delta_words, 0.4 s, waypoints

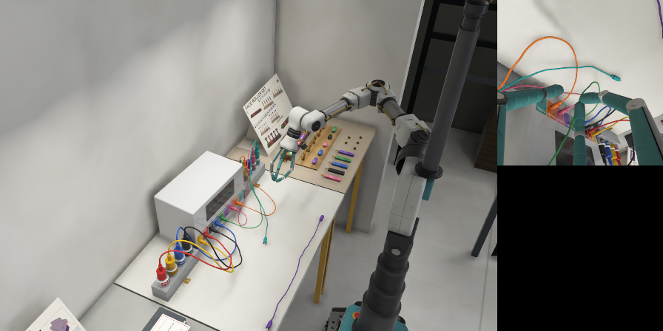R 118 1302 1563, -34 88 -34, -4 -38 -93, 18, tips 0 -33 199, 6 3 200, -6 3 199. Base. Camera 2341, 0 62 79, 100 0 0

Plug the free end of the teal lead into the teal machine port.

R left 18 down 29 near 77 tipaway 6 ccw 46 tipleft 9 close 1t500500500i500500499m500500500 B500500500
